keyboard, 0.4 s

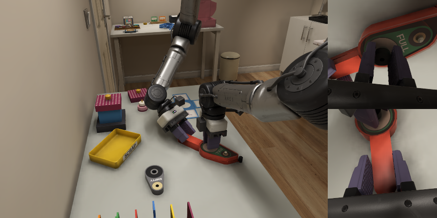R 64 484 677, 62 60 -51, -63 0 -77, 31. L 138 477 623, 0 100 0, 23 0 -97, 22. Base. Camera 519, -2 49 87, 100 3 0

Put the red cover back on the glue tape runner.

R> a1 f1 z15 L> q26 z15
